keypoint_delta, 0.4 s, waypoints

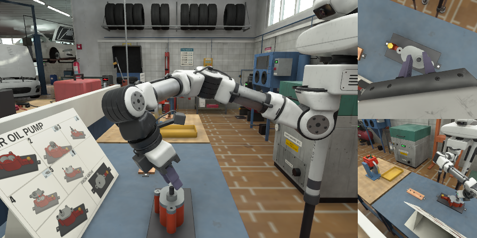R -14 266 494, 40 87 28, 58 0 -82, 27. Base. Camera 383, 0 23 97, 100 0 0

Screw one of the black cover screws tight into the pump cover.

R497479543477508494484505513
